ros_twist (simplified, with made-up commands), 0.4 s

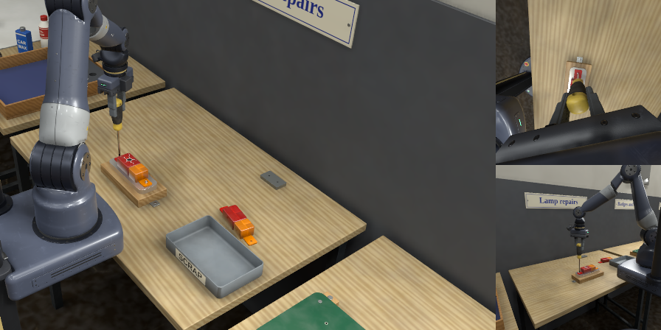R 368 290 226, 0 1 -100, 91 42 0, 31. Base. Camera -383 -1091 1136, 56 60 -57, 76 -64 8

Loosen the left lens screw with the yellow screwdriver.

twist: {linear: {x: -0.003, y: 0.001, z: -0.003}, angular: {x: 0.01, y: -0.02, z: 2.09}}
gripper: {position: 0.022}
cmd_vel: {linear: {x: 0.000, y: 0.000}, angular: {z: 0.000}}
